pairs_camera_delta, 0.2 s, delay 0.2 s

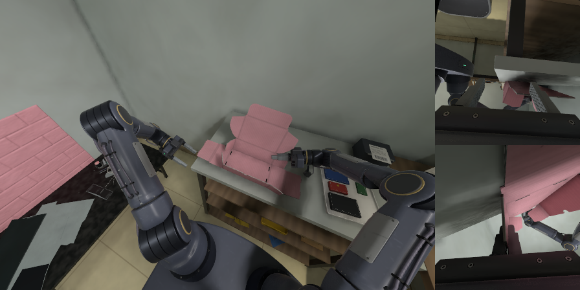R 276 57 708, -92 1 40, -35 45 -82, 2. L -140 65 727, 81 58 11, 41 -68 61, 80. Base. Camera 619, 0 -67 -75

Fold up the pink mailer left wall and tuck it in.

R: position x=-1 y=+0 z=+0 rotation rx=+0.5 ry=-0.3 rz=+0.3 grip=-2 | L: position x=+39 y=+15 z=-10 rotation rx=+0.1 ry=-0.1 rz=+0.1 | base forward=+0 left=+0 turn_left=+0.0
